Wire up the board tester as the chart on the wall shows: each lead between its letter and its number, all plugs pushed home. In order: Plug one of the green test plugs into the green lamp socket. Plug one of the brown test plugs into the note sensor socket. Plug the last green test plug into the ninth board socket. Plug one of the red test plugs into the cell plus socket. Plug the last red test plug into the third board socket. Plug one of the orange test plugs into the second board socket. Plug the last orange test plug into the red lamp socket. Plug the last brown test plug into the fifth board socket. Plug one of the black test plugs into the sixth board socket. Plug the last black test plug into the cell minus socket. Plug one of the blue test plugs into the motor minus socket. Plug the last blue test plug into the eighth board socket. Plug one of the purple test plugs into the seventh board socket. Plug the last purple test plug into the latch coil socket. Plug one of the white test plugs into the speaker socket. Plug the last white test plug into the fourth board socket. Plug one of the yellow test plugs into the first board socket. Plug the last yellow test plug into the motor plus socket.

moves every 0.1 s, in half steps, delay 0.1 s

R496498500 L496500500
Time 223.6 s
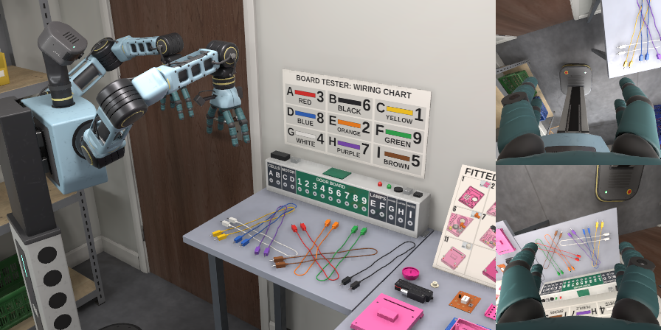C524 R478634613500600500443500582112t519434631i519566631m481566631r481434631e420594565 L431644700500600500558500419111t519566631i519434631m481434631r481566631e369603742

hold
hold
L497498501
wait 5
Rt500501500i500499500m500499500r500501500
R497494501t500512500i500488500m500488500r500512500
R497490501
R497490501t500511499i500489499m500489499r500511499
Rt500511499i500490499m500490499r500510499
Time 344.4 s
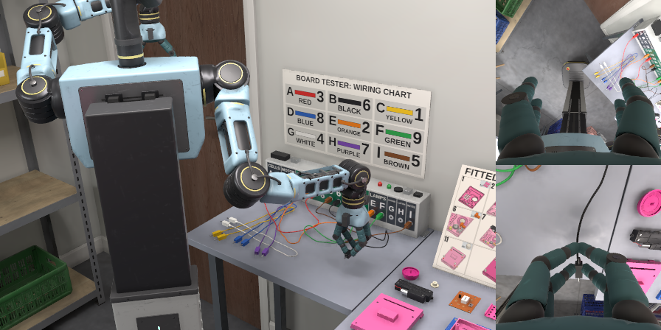C524 R558710584501600500585499448000t519496629i519505630m481511631r481490631e491643549 L422600676500600500599500512111t519566631i519434631m481434631r481566631e355560642

R435498632501410503500
R432498628501410503500
R433498626501412503500
R433498626501412503500
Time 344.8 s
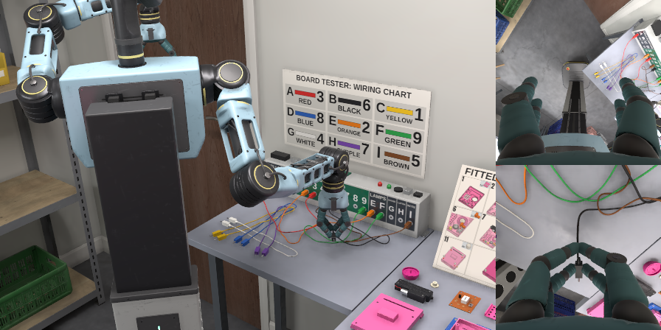C524 R548709606500600499600499497000t519496629i519505630m481511631r481490631e496644551 L422600676500600500599500512111t519566631i519434631m481434631r481566631e355559642

R434500625502412501500
R434498623502410501500
R436498619504410501500
R436498617501410503500
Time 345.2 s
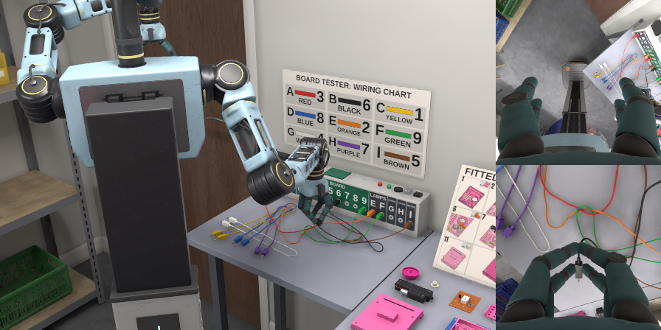C524 R537709627501600499588500547000t519496629i519505630m481511631r481490631e506646558 L422600676500600500599500512111t519566631i519434631m481434631r481566631e355559642

R451498590501430503500
R472498551
R489498517502484501500
hold
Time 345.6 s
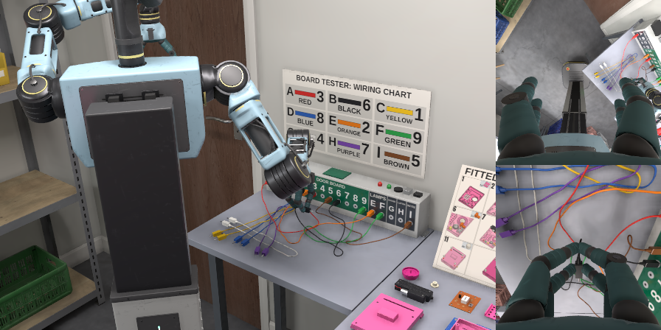C524 R528709644500600499561501579000t519496629i519505630m481511631r481490631e516648569 L422600676500600500599500512111t519566631i519434631m481434631r481566631e355559642

hold
hold
hold
R497498503500496500500
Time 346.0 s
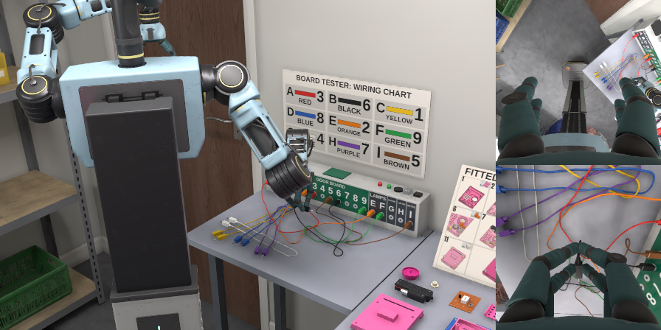C524 R528709644500600500559500581000t519496629i519505630m481511631r481490631e516648569 L422600676500600500599500512111t519566631i519434631m481434631r481566631e355559642

R492498510500490500500
R482498530500476500500
R472498551500460500500
R463498576500442500500
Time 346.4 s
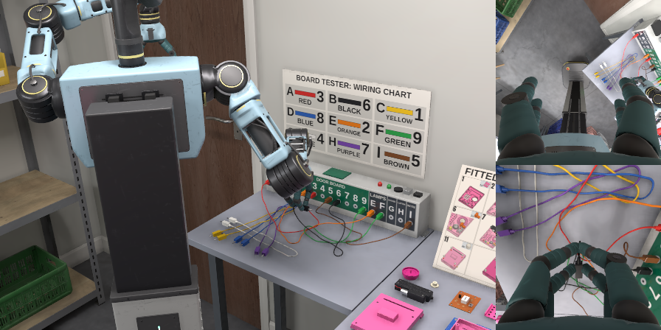C524 R527709646500600500555500584000t519496629i519505630m481511631r481490631e517648570 L422600676500600500599500512111t519566631i519434631m481434631r481566631e355559642

R456498593500428500500
R453498602502420501500t499522485i500466473m500462473r500538472
R452498604502418501500t499517490i500473481m500469481r500532480
R452496604502418501500t500510494i500482488m500476488r500524487
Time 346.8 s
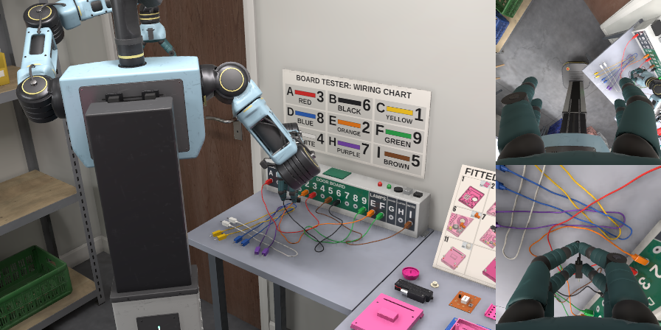C524 R520709661500600499519501598000t519496629i519505630m481511631r481490631e524649585 L422600676500600500599500512111t519566631i519434631m481434631r481566631e355559642

R452496604502416501500t500504497i500491494m500485494r500515493
R452496604502416501500t500498500i500501499m500494498r500506498
R455496603501416503500t500498500
R458496600501420503500
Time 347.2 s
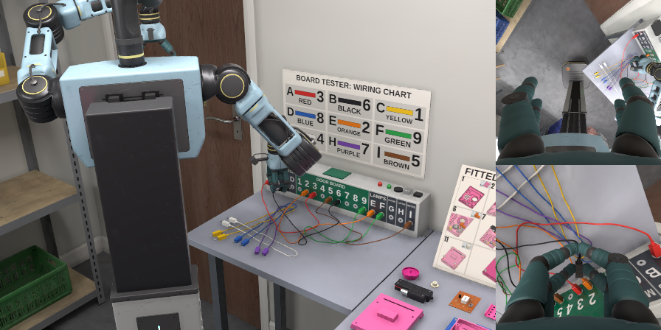C524 R512709679501600499470501595000t519494629i519506629m481512631r481489631e526648604 L422600676500600500599500512111t519566631i519434631m481434631r481566631e355559642

R462498595501424503500
R469510576504440501500t500510495i500485491m500478489r500522489
R477522555504456501500t500520488i500471479m500464477r500536476
R488538532503474499500t500522485i500469475m500461472r500539471
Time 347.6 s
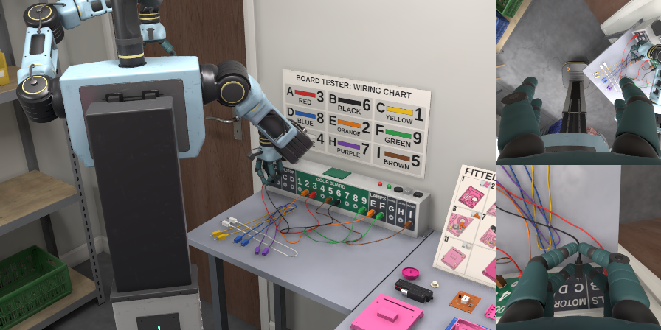C524 R506710695500600499432501573000t519493629i519506629m481512631r481489631e521647621 L422600676500600500599500512111t519566631i519434631m481434631r481566631e355559642

R494546515t500515491i500477484m500468480r500532480
R500540506t500508495i500486491m500476487r500524487
R499526502502500501500t500501499i500495497m500485493r500515493
R500512500t500496502i500504502m500494498r500506498
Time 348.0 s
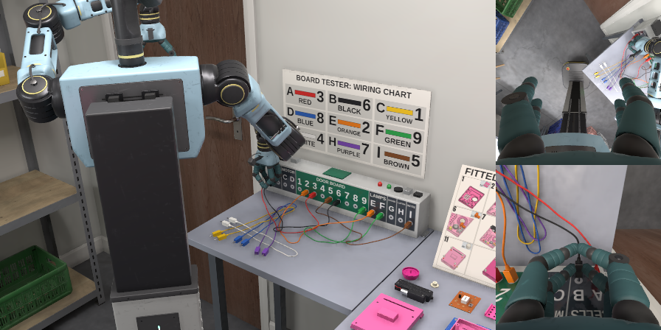C524 R505717700500600499424501565000t519495628i519505628m481512631r481490631e517647626 L422600676500600500599500512111t519566631i519434631m481434631r481566631e355559642

Rt500496502
Ri500503501
Rt500510495i500486492m500478489r500522489
Rt500521487i500471479m500464477r500536476
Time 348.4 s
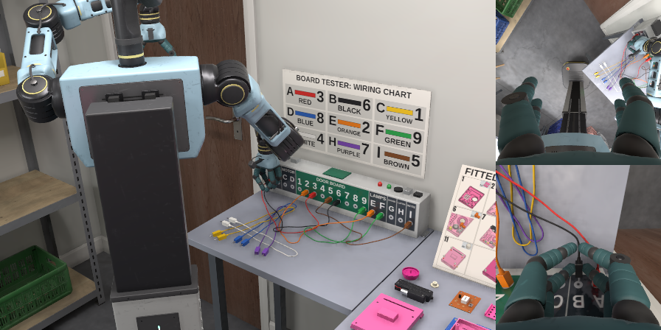C524 R505719700500600500424500565001t519490630i519508629m481513632r481489632e516647626 L422600676500600500599500512111t519566631i519434631m481434631r481566631e355559642

Rt500524484i500467473m500458468r500542467
Rt500517489i500475481m500464476r500536475
Rt500511494i500483489m500472484r500528483
Rt500505498i500492495m500480490r500520490
Rt500498501i500501501m500490496r500510496
Rt500495502i500505502m500494498r500506498
R499496497i500505502
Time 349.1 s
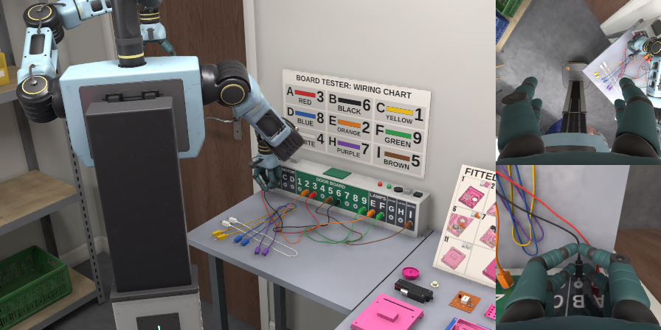C524 R505719700500600500424500565000t519492628i519506628m481512631r481489632e517647626 L422600676500600500599500512111t519566631i519434631m481434631r481566631e355559642

R503494499t500498501r500507497
R504492501t500512494i500484491m500476488r500524487
R507494505t500523487i500469478m500463475r500537474
R506496507t500524484i500467473m500458468r500542467
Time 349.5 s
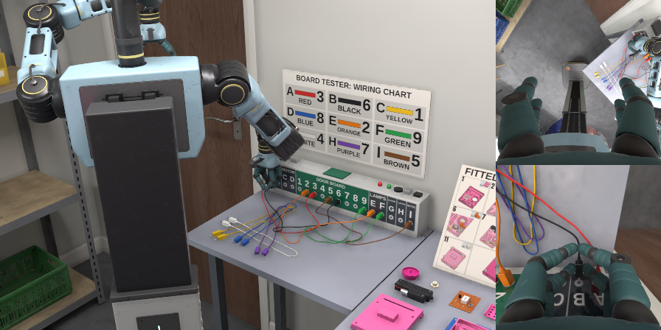C524 R505718700500600500424500565000t519494628i519505627m481512632r481490631e517647626 L422600676500600500599500512111t519566631i519434631m481434631r481566631e355559642

R507498509t500516490i500476483m500465477r500535476
R507500509t500510494i500484490m500473484r500527484
R509500510t500503499i500493497m500481491r500519491
R510498512t500515492i500478485m500467479r500533479
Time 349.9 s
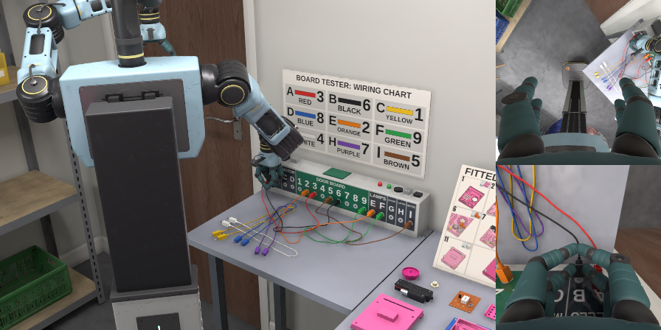C524 R507718702500600500424500565000t519494627i519504626m481512631r481490631e516647628 L422600676500600500599500512111t519566631i519434631m481434631r481566631e355559642

R513498516t500522485i500469475m500458468r500541467
R513498516t500523485i500468475
R516498519m500459468
Rt500523486i500468475r500541468
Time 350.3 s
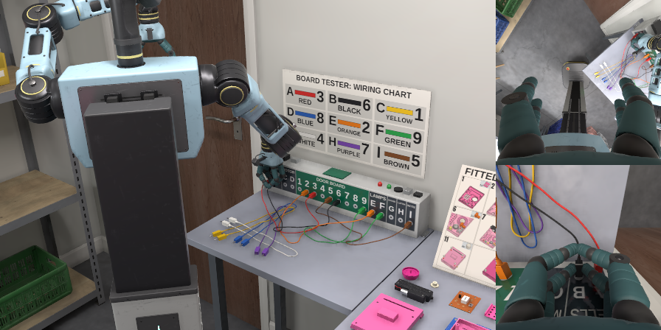C524 R508718703500600499424500565000t519495627i519504626m481511631r481490631e515646630 L422600675500600500599500512111t519566631i519434631m481434631r481566631e355559642

R515498516t500524486i500467475
hold
hold
Rt500525485i500466474
hold
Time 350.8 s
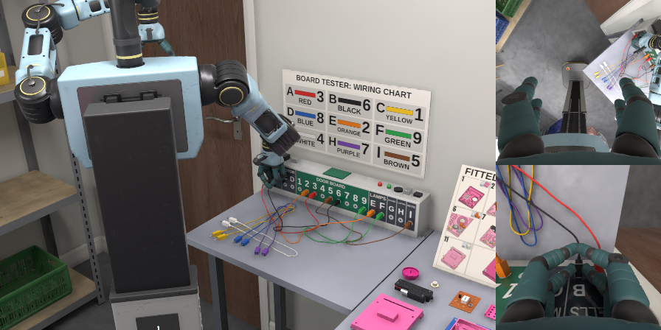C524 R509718704500600499424500565000t519495628i519504628m481511631r481490631e515645631 L422600675500600500599500512111t519566631i519434631m481434631r481566631e355559642

R507498509t500521487i500470478m500463474r500537473
R504498506t500508495i500486492m500479488r500521488
R502498501t500493501i500506501m500499498r500500498
R501498498t500489502i500512503m500505500r500494500
R498498495i500512503m500506500r500494500
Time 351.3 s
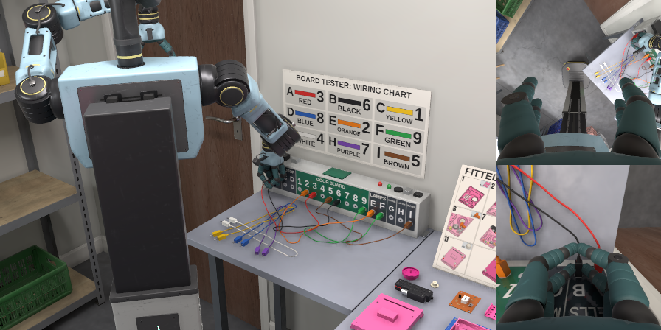C524 R508718704500600499424500565000t519493629i519505628m481512631r481489631e515645631 L422600676500600500599500512111t519566631i519434631m481434631r481566631e355560642

R493498491m500505500r500494500
R492492488m500502500r500497500
R493484491r500499500
R494474493r500501500
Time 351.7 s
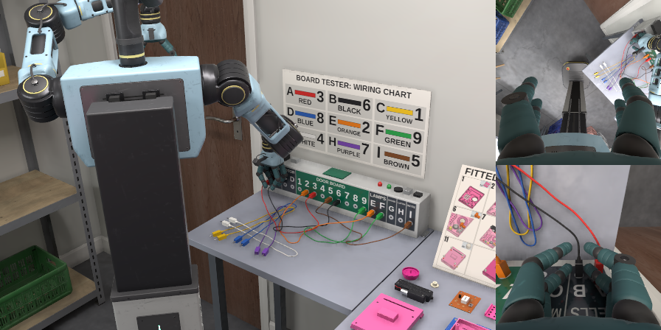C524 R508718704500600500424500565016t519484631i519516631m481517631r481482631e516646629 L423600676500600500599500512111t519566631i519434631m481434631r481566631e355559642

R494462493500502500500
R490460486500512500500
R485468477500526500500
R476482463500546500500
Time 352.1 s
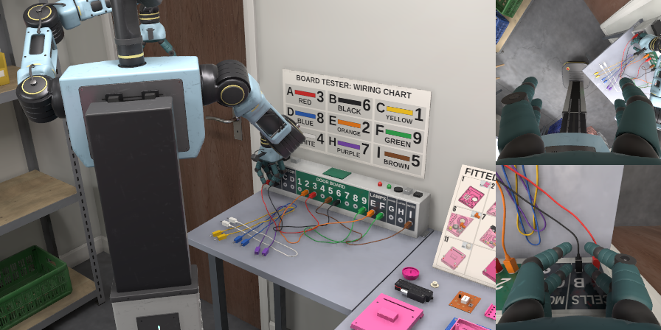C524 R507713703500600500425500566017t519484631i519516631m481517631r481483631e518646627 L422600676500600500599500512111t519566631i519434631m481434631r481566631e355559642

R467490451500566500500
R460496442500582500500
R458498437500590500500
R460500436499592502500e472536444
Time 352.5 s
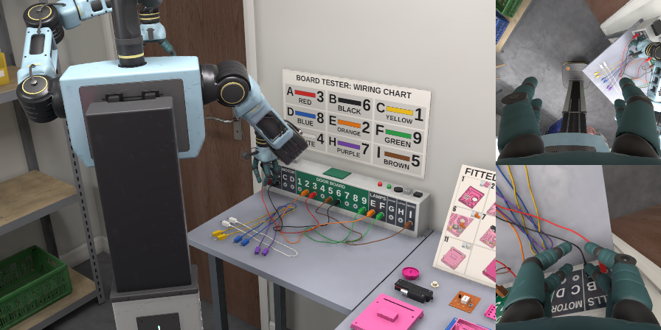C524 R503711696500600501452500588017t519484631i519516631m481517631r481483631e518649620 L422600676500600500599500512111t519566631i519434631m481434631r481566631e355559642

R461500434499592502500
R463500435497592501500
R463500433498592499500
R467500434498592499500
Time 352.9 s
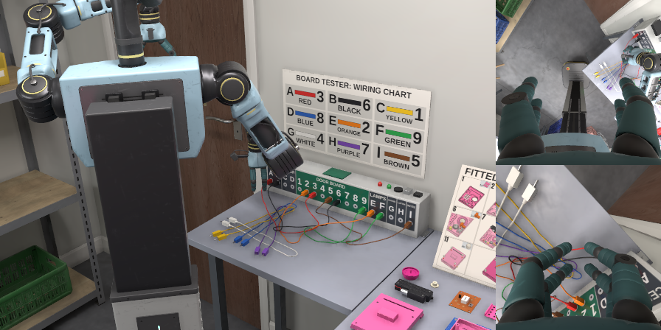C524 R496711685500600501504500600017t519484631i519516631m481517631r481483631e514655610 L422600676500600500599500512111t519566631i519434631m481434631r481566631e355559642

R468500432500592500500
R470500433500594500500
R472500432498594499500
R475500431498594499500
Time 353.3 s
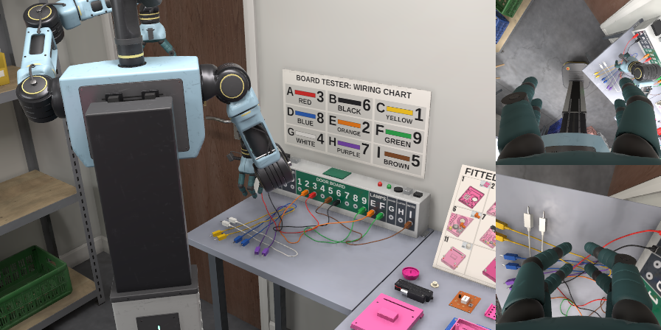C524 R490711674499600501556500583017t519484631i519516631m481517631r481483631e506659598 L422600676500600500599500512111t519566631i519434631m481434631r481566631e355559642

R474500428498592499500
R475500424498592499500
R478500423498592499500
R479500421499592497500
